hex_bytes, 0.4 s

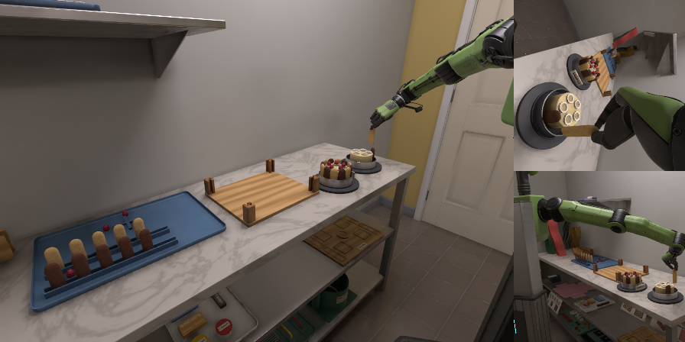R 554 316 1247, -38 82 43, -79 -4 -61, 0, tips 15 36 124, 16 56 125, 7 45 63, -10 43 56. Base. Camera 1323, -1 39 92, 100 3 0

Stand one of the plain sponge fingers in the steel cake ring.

8D07F1929800800800FFF800800800800800800800800800800800800800800800
